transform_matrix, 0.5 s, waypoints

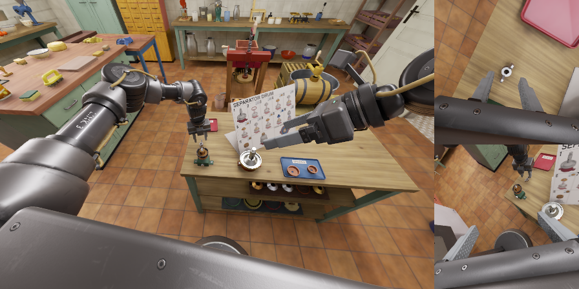R 378 -87 408, 18 66 -73, 84 -50 -24, 110. L 623 199 54, 3 1 -100, 43 -90 1, 46. Base. Camera 126 14 646, 62 12 -77, 18 -98 0
right matrix: 0.517 0.836 0.185 0.378 0.567 -0.496 0.658 -0.087 0.641 -0.235 -0.730 0.408; gripper: 0.110
left matrix: 0.901 0.432 0.032 0.623 0.432 -0.902 0.005 0.199 0.031 0.009 -0.999 0.054; gripper: 0.046
base: 0.000 0.000 0.000

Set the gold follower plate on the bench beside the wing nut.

right matrix: 0.517 0.836 0.186 0.377 0.567 -0.497 0.657 -0.086 0.641 -0.234 -0.731 0.408
left matrix: 0.948 0.174 0.265 0.599 0.181 -0.983 -0.002 0.191 0.260 0.050 -0.964 0.143
